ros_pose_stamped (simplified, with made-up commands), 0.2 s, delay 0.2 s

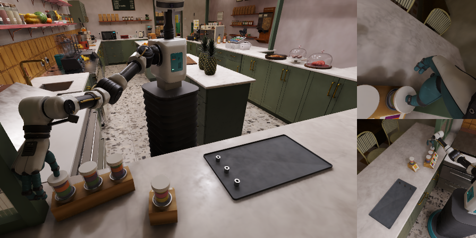R 463 -734 165, -1 1 -100, 85 -53 -2, 66, tips 15 8 125, 24 89 125, 6 89 125, -10 41 65, -22 39 59. Base. Camera 994 -622 580, -73 49 -48, 57 82 -2
pose: {position: {x: 0.4627, y: -0.7336, z: 0.1654}, orientation: {x: -0.875, y: -0.483, z: 0.003, w: 0.009}}
gripper: {position: 0.0658}
thumb: {thumb_x: 0.0148, thumb_y: 0.0080, thumb_z: 0.1248}
index: {index_x: 0.0235, index_y: 0.0888, index_z: 0.1254}
middle: {middle_x: 0.0061, middle_y: 0.0888, middle_z: 0.1254}
ring: {ring_x: -0.0100, ring_y: 0.0407, ring_z: 0.0655}
little: {little_x: -0.0217, little_y: 0.0394, little_z: 0.0592}
base: {forward: 0.0000, left: 0.0000, turn_left: 0.000}

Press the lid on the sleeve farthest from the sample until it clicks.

pose: {position: {x: 0.4650, y: -0.7377, z: 0.1632}, orientation: {x: -0.876, y: -0.483, z: -0.001, w: -0.001}}
gripper: {position: 0.0736}
thumb: {thumb_x: 0.0148, thumb_y: 0.0000, thumb_z: 0.1250}
index: {index_x: 0.0235, index_y: 0.0894, index_z: 0.1254}
middle: {middle_x: 0.0060, middle_y: 0.0895, middle_z: 0.1253}
ring: {ring_x: -0.0100, ring_y: 0.0406, ring_z: 0.0650}
little: {little_x: -0.0218, little_y: 0.0396, little_z: 0.0587}
